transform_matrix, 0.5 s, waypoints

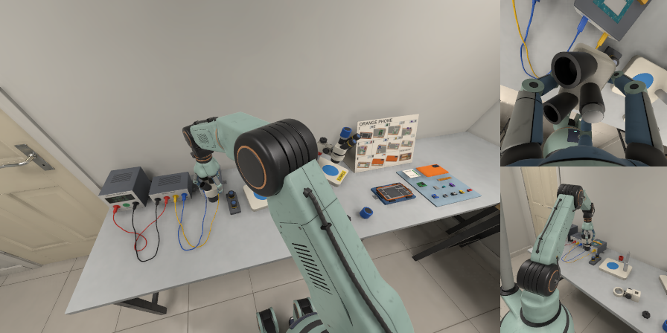R 532 254 945, 0 -1 -100, 3 -100 1, 67, tips 0 -38 152, 30 24 150, -37 29 151. Base. Camera 55 192 1498, 70 -16 -70, -22 -98 0
matrix: 1.000 0.028 -0.004 0.532 0.028 -1.000 -0.005 0.254 -0.004 0.005 -1.000 0.945; gripper: 0.067; thumb: 0.000 -0.038 0.152; index: 0.030 0.024 0.150; middle: -0.037 0.029 0.151
base: 0.000 0.000 0.000

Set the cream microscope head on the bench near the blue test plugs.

matrix: 1.000 0.025 -0.004 0.522 0.025 -1.000 0.006 0.333 -0.004 -0.006 -1.000 0.933; gripper: 0.052; thumb: 0.000 -0.005 0.141; index: 0.015 0.004 0.144; middle: -0.021 0.010 0.147
